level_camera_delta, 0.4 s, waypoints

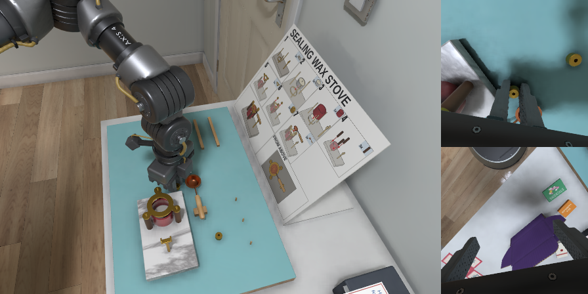R -49 301 -144, 0 100 0, 28 0 96, 110. L -85 626 383, 0 100 0, 47 0 88, 15. Base. Camera 663, 3 78 63, 100 -4 0

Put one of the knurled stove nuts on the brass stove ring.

R500500500 L493412483500488499494 B500500500
